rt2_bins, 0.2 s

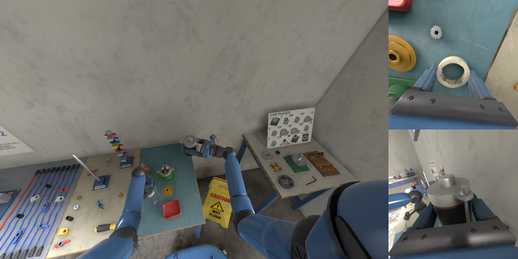R 616 -85 308, 49 86 -9, 87 -50 0, 75. L 523 210 20, 0 0 -100, 0 100 0, 71. Base. Camera 113 -15 939, 70 -13 -70, -19 -98 0

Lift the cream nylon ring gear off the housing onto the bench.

0 128 128 128 128 128 128 78 128 128 128 128 128 128 17 128 128 128
